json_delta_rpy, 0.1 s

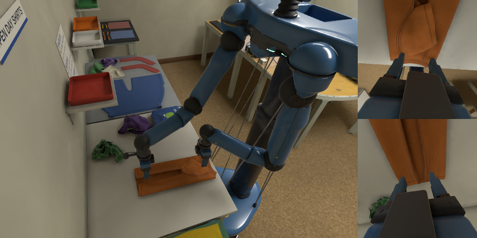R 590 -3 77, 0 1 -100, 10 99 1, 62. L 280 18 76, 0 -1 -100, -12 -99 1, 66. Base. Camera 659 623 1023, -26 -68 -68, -94 33 3

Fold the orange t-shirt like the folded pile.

{"right": {"position": {"x": -10.0, "y": -5.6, "z": 0.2}, "rotation": {"roll": 0.2, "pitch": 0.0, "yaw": -3.0}, "grip": 0.47}, "left": {"position": {"x": -0.3, "y": 4.2, "z": -0.2}, "rotation": {"roll": -0.7, "pitch": -0.1, "yaw": -3.6}, "grip": 0.47}}
